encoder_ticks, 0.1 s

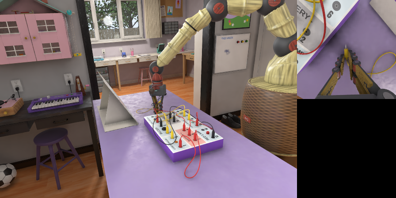R joints 17 30 53 55 0 42 103, 658 -189 20, 0 0 -100, 86 -51 0, 11. Torso joints 262. Base. Camera 799 846 490, -8 -94 -34, -99 10 -6
2240,2386,2646,2673,2051,2530,3224,11,262,0,0,2048

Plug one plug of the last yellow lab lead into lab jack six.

2232,2349,2637,2692,2024,2555,3231,10,262,0,0,2048
